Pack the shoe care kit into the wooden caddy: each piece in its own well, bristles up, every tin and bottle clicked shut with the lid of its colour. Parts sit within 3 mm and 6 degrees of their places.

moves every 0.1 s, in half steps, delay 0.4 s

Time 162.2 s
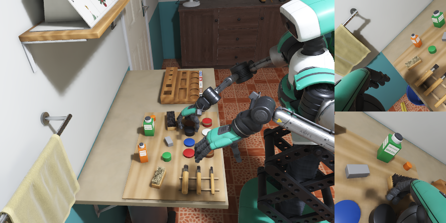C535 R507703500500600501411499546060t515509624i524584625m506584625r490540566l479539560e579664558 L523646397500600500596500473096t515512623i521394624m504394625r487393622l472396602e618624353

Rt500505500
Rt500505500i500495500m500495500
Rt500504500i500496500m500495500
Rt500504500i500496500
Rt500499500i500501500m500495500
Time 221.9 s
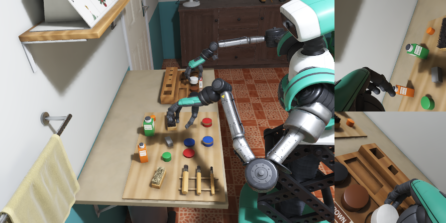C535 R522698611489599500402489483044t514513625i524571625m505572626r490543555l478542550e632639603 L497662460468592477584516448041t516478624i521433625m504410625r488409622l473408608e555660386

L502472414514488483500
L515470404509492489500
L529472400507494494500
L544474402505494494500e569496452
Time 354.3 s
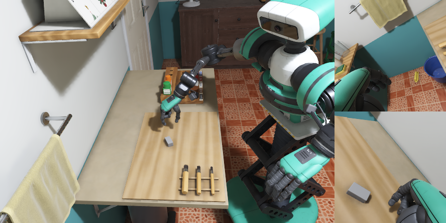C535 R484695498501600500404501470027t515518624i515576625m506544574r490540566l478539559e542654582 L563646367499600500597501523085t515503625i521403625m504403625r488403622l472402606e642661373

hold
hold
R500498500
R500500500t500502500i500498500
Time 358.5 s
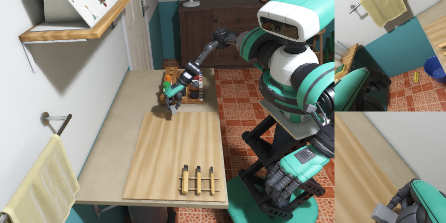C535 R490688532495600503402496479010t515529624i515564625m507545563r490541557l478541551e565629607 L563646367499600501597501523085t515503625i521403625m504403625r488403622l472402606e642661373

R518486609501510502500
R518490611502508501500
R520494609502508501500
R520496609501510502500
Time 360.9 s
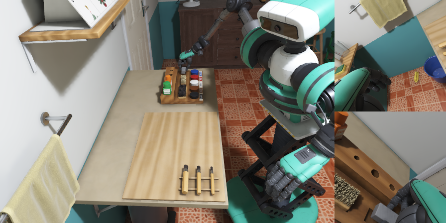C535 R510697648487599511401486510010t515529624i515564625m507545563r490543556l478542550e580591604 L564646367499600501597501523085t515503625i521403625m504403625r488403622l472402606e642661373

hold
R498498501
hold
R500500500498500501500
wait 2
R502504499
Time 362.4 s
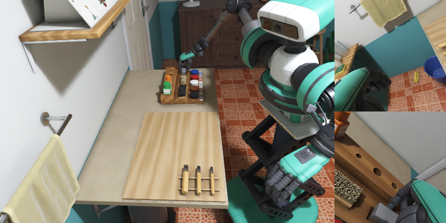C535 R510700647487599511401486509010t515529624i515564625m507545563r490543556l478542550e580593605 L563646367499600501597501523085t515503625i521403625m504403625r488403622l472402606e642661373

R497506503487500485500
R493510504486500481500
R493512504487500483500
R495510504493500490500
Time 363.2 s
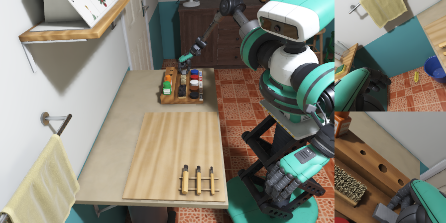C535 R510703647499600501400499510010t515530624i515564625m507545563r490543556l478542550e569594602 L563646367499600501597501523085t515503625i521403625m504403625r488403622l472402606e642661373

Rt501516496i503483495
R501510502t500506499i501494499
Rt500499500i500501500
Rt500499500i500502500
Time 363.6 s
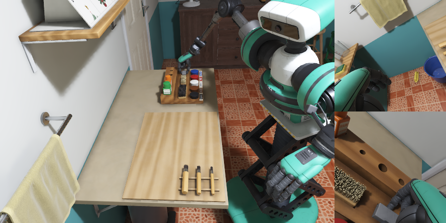C535 R510703647499600500400499510010t515529624i515564625m507545563r490543556l478542550e569594602 L564646366499600501597501523085t515503625i521403625m504403625r488403622l472402606e642661373

Rt500498500i500502500
Rt500498500i500503500
R500508500t500494500i500507500m500500502r500499501l500499501
R500502500t500491500i500509500m500499506r500499502l501497503
R501480498t500490500i500510500r500498506l500499504
R501454489499500502500t500491500i499508500m500500506r500499504l501498504
R498444459497500503500t500498500i500501500m500500506r500497504l500499505
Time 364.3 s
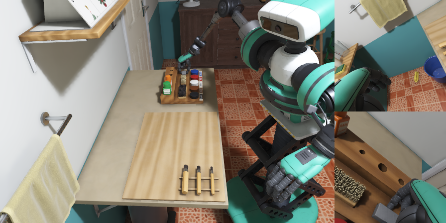C535 R510703647500600501400500510013t515528624i515566625m507545563r490543556l478542550e569594602 L564646366499600501597501523085t515503625i521403625m504403625r488403622l472402606e642661373

R497452428496500501500t500502500i500498500r500499505l500500503
R495470406494500500500i500497500l500500503
R494486393492500500500i500498500
R496496388492498500500
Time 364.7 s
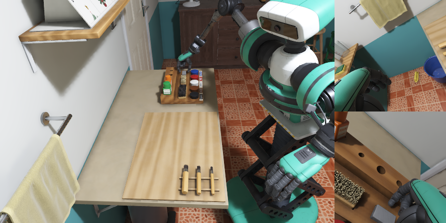C535 R510697646499600500401499510028t515518624i515576625m507544570r490541561l478540555e570587599 L563646367499600500597501523085t515503625i521403625m504403625r488403622l472402606e642661373

R496496387492498500500m499500501r500500501l501500501
R496494387492500500500
R496494387492500500500m500500501
R494494389492500500500
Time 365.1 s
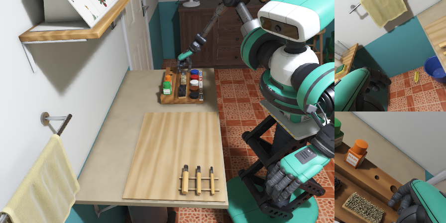C535 R509692622498600495400499510023t515520624i515573625m507544573r490540565l478539559e576578595 L563646367499600500597501523085t515503625i521403625m504403625r488403622l472402606e642661373

R494496389492500500500
R496496388492500500500
R496496387492498500500
R494496387492498500500
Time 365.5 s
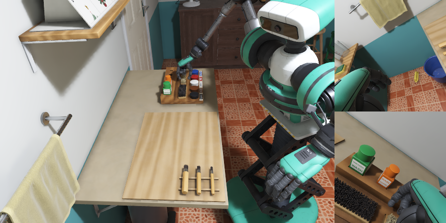C535 R508691600498599490400499510023t515520624i515573625m506544574r490540566l479539559e588580598 L564646367499600501597501523085t515503625i521403625m504403625r488403622l472402606e642661373

R494498387494500500500
R494500387494500500500
R494500387492500500500
R494500387492500500500
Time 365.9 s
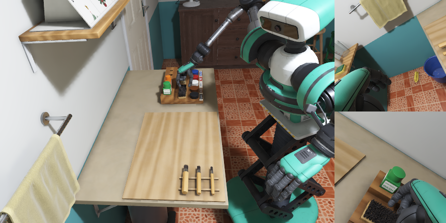C535 R507690576498599484400499509023t515520624i515573625m507544574r490540566l479539559e596594607 L564646367499600501597501523085t515503625i521403625m504403625r488403622l472402606e642661373

R494500387492500502500
R494502387492500502500
R494502387492500500500
R494504387492500500500
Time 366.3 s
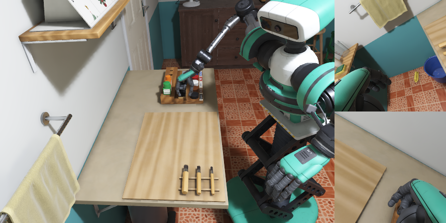C535 R505690551497598479400499510023t515520624i515573625m507544574r490540566l479539559e587607611 L564646367499600501597501523085t515503625i521403625m504403625r488403622l472402606e642661373

R494504387492500500500
R494506387492500500500
R492506388492500502500e415588438
R493506385492498502500e420580428
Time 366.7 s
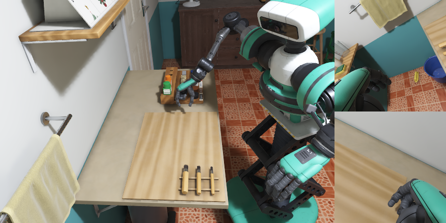C535 R504690527497597474400499510023t515520624i515573625m507544574r490540566l479539559e569624609 L564646367499600501597501523085t515503625i521403625m504403625r488403622l472402606e642661373

R494508387492498500500e428574417
R494510387492500500500e436568410
R494510387492500502500e444560404
R496508387492500502500e452552402
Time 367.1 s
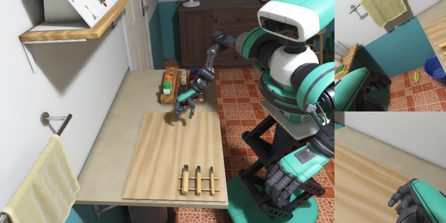C535 R502691503496595469400499510023t515520624i515573625m507544574r490540566l479539559e551643596 L563646367499600500597501523085t515503625i521403625m504403625r488403622l472402606e642661373

R496510387492500500500e460544399
R494510387492500500500e468536399
R492510390492500502500e476528399
R494510389492500502500e483522399
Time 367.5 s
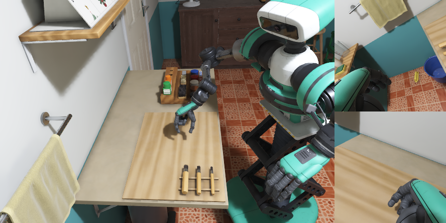C535 R501693478496593464400499509023t515520624i515573625m507544574r490540566l479539559e539656576 L563646367499600500597501523085t515503625i521403625m504403625r488403622l472402606e642661373

R494510389492500500500e487518400
R493510392492500500500e494512402
R493510398492500502500e498508409
R495506418492500502500e503502426
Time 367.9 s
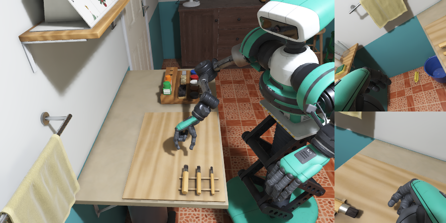C535 R499695451495591458400499509023t515520624i515573625m507544574r490540566l479539559e533662554 L563646367499600500597501523085t515503625i521403625m504403625r488403622l472402606e642661373

R498506442
R498502471
R500502492498500501500
hold
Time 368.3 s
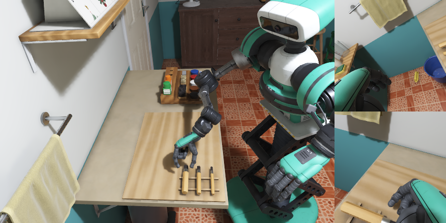C535 R498697431495589455400499509023t515520624i515573625m507544574r490540566l479539559e532664535 L563646367499600500597501523085t515503625i521403625m504403625r488403622l472402606e642661373

hold
hold
hold
hold
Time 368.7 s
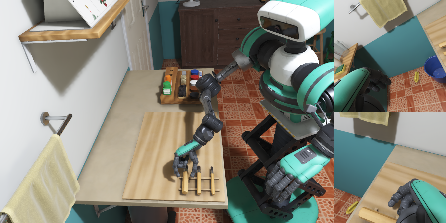C535 R498698425495588453400499509023t515520624i515573625m507544574r490540566l479539559e533664531 L564646367499600501597501523085t515503625i521403625m504403625r488403622l472402606e642661374

hold
R500514500
R500526500
R500532500
R500528500500500500500
R501518502
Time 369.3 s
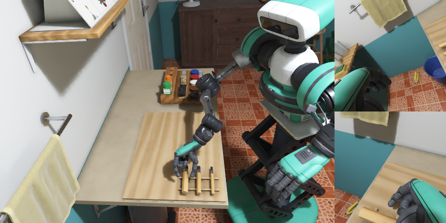C535 R498699425495588453400499509023t515520624i515573625m507544574r490540566l479539559e533665532 L564646367499600501597501523085t515503625i521403625m504403625r488403622l472402606e642661374

R500506500
R500500500
hold
Rt500502500i500498500
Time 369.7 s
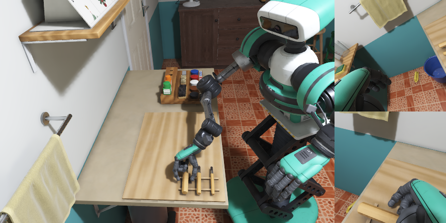C535 R498704425495588453400499509023t515520624i515573625m507544574r490540566l479539559e535667532 L563646367499600501597501523085t515503625i521403625m504403625r488403622l472402606e642661374

Rt500504500i500496500
hold
Rt500503500i500496500
Rt500503500i500496500
Ri500496500
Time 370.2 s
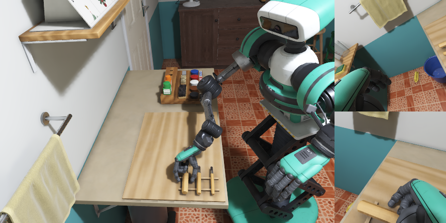C535 R498704425495588453400499509021t515522624i515572625m507544574r490540566l479539559e535667532 L564646367499600501597501523085t515503625i521403625m504403625r488403622l472402606e642661374

Rt500503500i500496500
Rt500503500i500496500
Ri500496500
Rt500503500i500496500
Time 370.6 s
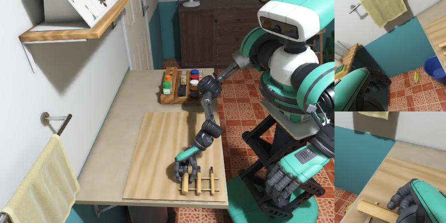C535 R498704425495588453400499509015t515525624i515567625m507544574r490540566l479539559e535667532 L564646367499600501597501523085t515503625i521403625m504403625r488403622l472402606e642661374

Rt500503500i500496500
Rt499500500i500499500
Rt500505499i501494498m500500499r500500499l500500499
Rt501510497i502489496m500500497r500500497l500500497
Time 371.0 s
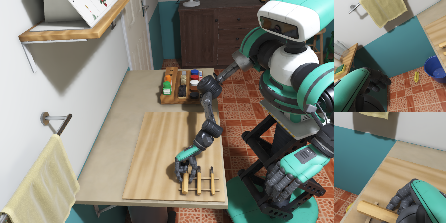C535 R498704425495588453400499509010t515528624i515563626m507544574r490540566l479539559e535667532 L563646367499600501597501523085t515503625i521403625m504403625r488403622l472402606e642661374

R501498502t501514496i502487495
R500484508502500499500m500500497r500500497
R498470521506500500500t501514496m500500497r500500497l501501498
R496464551513498500500i502488496m500500497l501501498e481478535
R496464578517498501500m500500497r500500497l501501498e479474556
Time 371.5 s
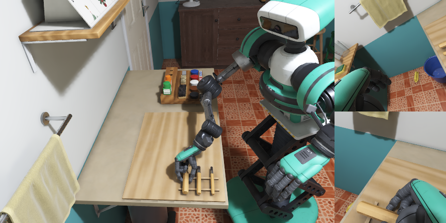C535 R498704426495588453400499509009t515529624i516561625m507544572r490540564l479539557e535667532 L563646367499600501597501523085t515503625i521403625m504403625r488403622l472402606e642661374

R495462595521498500500m500500497r500500497l500500498e482474568
R495462602523496500500e487472569
R495462602523496500500m500500497r500501497l500500498e489470570
R497462601523496500500e495468566
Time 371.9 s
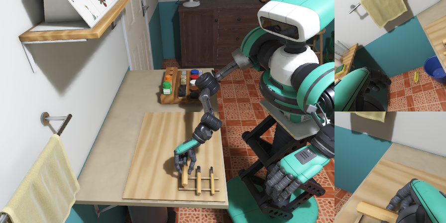C535 R497697438495592462400497508008t515529624i516561625m507544568r490540560l479540554e531663539 L563646367499600501597501523085t515503625i521403625m504403625r488403622l472402606e642661374

R497460601525498499500m500500497l500501498e498466565
R495462602525498501500e502464564
R495462602525496501500t502513496m500501498r499501499e505464565
R495462602525496499500e509462566
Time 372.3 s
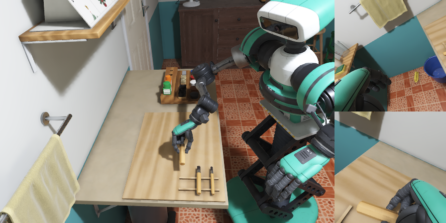C535 R496690458495597475400496505008t515529624i516561625m507544565r491541557l479540552e530657554 L563646367499600501597501523085t515503625i521403625m504403625r488403622l472402606e642661373

R495464602525498499500e515462564
R495464602525498501500r500502499e519462565
R495468604525496501500e526462565
R495468604525496499500e529462564
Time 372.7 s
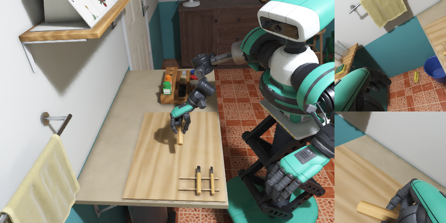C535 R495683480495600492400495503009t515529624i516561625m507545563r490541556l478541551e531650568 L564646367499600501597501523085t515503625i521403625m504403625r488403622l472402606e642661373

R495470604525498499500e535462563
R495474604525498501500
R495476604525498501500
R495478604525496501500
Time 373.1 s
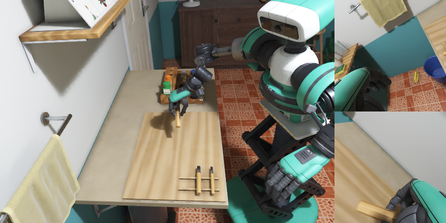C535 R494675502494599509400494499009t515529624i516561625m507545563r490543556l478541551e536642582 L564646367499600501597501523085t515503625i521403625m504403625r488403622l472402606e642661373

R495480604523496500500
R495482604523498500500
R496484606525498501500
R496486606525498501500
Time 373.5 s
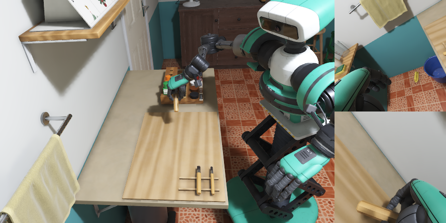C535 R493670525493596527400494496009t516529624i516561625m507545563r490543556l478541551e546634595 L564646367499600501597501523085t515503625i521403625m504403625r488403622l472402606e642661373

R494488606525498501500
R494490606525498501500
R496494606523496501500
R496496606523496501500
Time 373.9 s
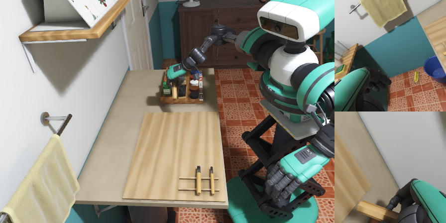C535 R492667548493590543400495494009t516529624i516561625m507545563r490543556l478541551e561627605 L563646367499600501597501523085t515503625i521403625m504403625r488403622l472402606e642661373

R494496606523498501500
R496498606523498501500e562474511
R496500607525498501500
R494498608525496501500
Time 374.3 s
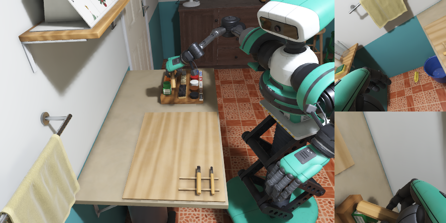C535 R490665572491581558401496490009t516529624i516561625m507545563r490543556l478541551e576619610 L563646367499600501597501523085t515503625i521403625m504403625r488403622l472402606e642661373

R496502607523496500500
R496500606523498501500
R494500606523498501500
R494500606525496501500
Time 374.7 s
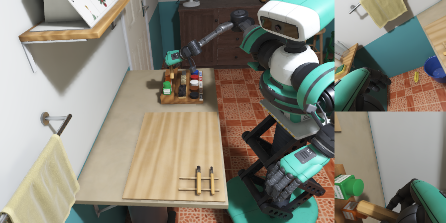C535 R489665595489569571401497488009t516529624i516561625m507545563r490543556l478541551e587613612 L564646367499600501597501523085t515503625i521403625m504403625r488403622l472402606e642661374

R497506595525496501500
R499516580523496501500
R499540559
R497562540504500501500
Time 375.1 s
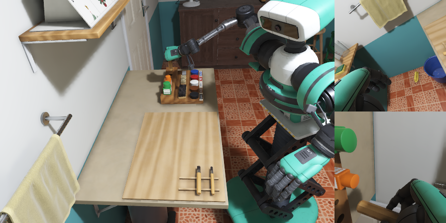C535 R488665618488556582401500485009t516529624i516561625m507545563r490543556l478541551e593609611 L564646367499600501597501523085t515503625i521403625m504403625r488403622l472402606e642661374

R497564520
R499554504
R500530500e492516502
hold
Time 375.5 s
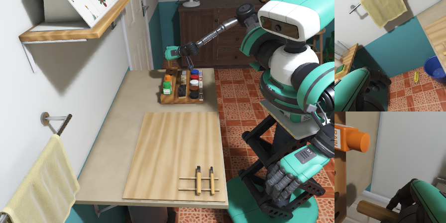C535 R488672632486547587401501484009t516529624i516561625m507545563r490543556l478541551e592609611 L564646367499600501597501523085t515503625i521403625m504403625r488403622l472402606e642661374

hold
R501500498
hold
R499510498500498500500
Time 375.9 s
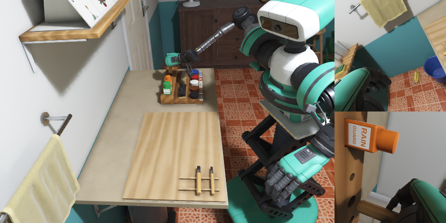C535 R487679633486547587401501484009t516529624i516561625m507545563r490543556l478541551e590612612 L563646367499600501597501523085t515503625i521403625m504403625r488403622l472402606e642661374

R498518499
R500520500
R500516500
R500514500
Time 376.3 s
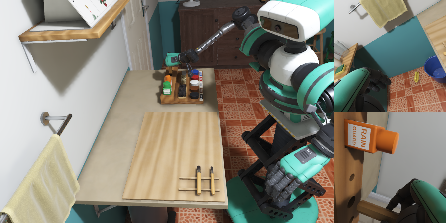C535 R487680633486547587401501484009t516529624i516561625m507545563r490543556l478541551e589612612 L564646367499600501597501523085t515503625i521403625m504403625r488403622l472402606e642661374

R500512500
R500514500
R500518500
R500524500
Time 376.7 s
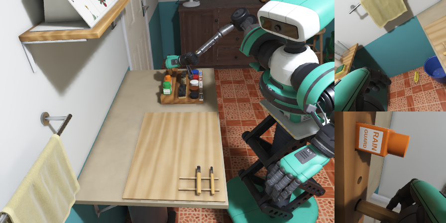C535 R487684633485547587401501483009t516529624i516561625m507545563r490543556l478541551e588613612 L564646367499600501597501523085t515503625i521403625m504403625r488403622l472402606e642661374

R500528500
R500528500
R499522498
R500514500
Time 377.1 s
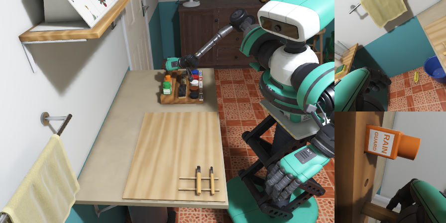C535 R487688633485547587401500483009t516529624i516561625m507545563r490543556l478541551e586615612 L564646367499600501597501523085t515503625i521403625m504403625r488403622l472402606e642661374

R502510499
hold
hold
R500502500t501510498i501491498
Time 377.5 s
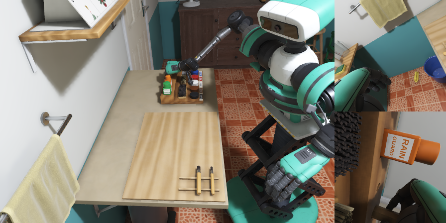C535 R487693633485547587401501483009t516529624i516561625m507545563r490543556l478541551e583616612 L563646367499600501597501523085t515503625i521403625m504403625r488403622l472402606e642661374

Rt500503499i500497499
Rt500499500i500501500
Rt500498500
Rt501498500i501501500
Rt500498500i500502500
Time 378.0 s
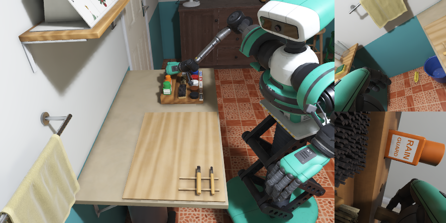C535 R487694633485547587401500483009t515529624i516562625m507545563r490543556l478541551e583617612 L564646367499600501597501523085t515503625i521403625m504403625r488403622l472402606e642661374

R499498498t501495500i500507500m500500502r500499501l500499501
R500494494t500494500i499508500m500499505r500499502l501498503
R504484480m500498507r500498506l500498505
R507470469m499499508r500499504
R506452465i500502500r500497504
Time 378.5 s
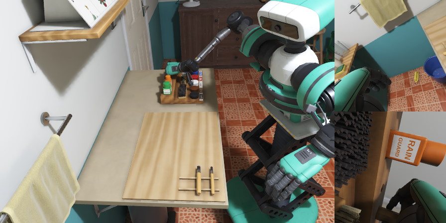C535 R487694632485547587401501483015t515526624i516566625m507545563r490543556l478541551e583617612 L564646367499600501597501523085t515503625i521403625m504403625r488403622l472402606e642661374

R504436465498500501500m500500504r500498503l501500502
R507444452492500500500m500500502r500499503
R507460433485502498500r500500502l501500502
R509476412480504497500r500500502l500500502
